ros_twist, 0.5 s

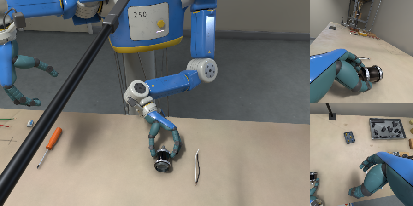R 506 -366 308, -10 62 -78, 46 -66 -59, 66, tips 15 7 125, 21 87 125, 4 87 125. L 583 -78 27, 79 -29 -54, -34 -94 0, 44, tips 15 -15 124, 21 -75 125, 4 -73 126. Base. Camera 1058 -235 742, -69 19 -70, 27 96 0

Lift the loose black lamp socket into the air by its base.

right_twist: {linear: {x: 0.000, y: 0.007, z: -0.001}, angular: {x: 0.01, y: 0.01, z: -0.01}}
right_gripper: {position: 0.066}
right_thumb: {thumb_x: 0.000, thumb_y: 0.000, thumb_z: 0.000}
right_index: {index_x: 0.000, index_y: 0.000, index_z: 0.000}
right_middle: {middle_x: 0.000, middle_y: 0.000, middle_z: 0.000}
left_twist: {linear: {x: -0.001, y: 0.000, z: 0.006}, angular: {x: 0.00, y: 0.00, z: 0.00}}
left_gripper: {position: 0.023}
left_thumb: {thumb_x: 0.004, thumb_y: -0.060, thumb_z: -0.016}
left_index: {index_x: -0.001, index_y: 0.040, index_z: -0.010}
left_middle: {middle_x: 0.001, middle_y: 0.017, middle_z: -0.006}
cmd_vel: {linear: {x: 0.000, y: 0.000}, angular: {z: 0.000}}
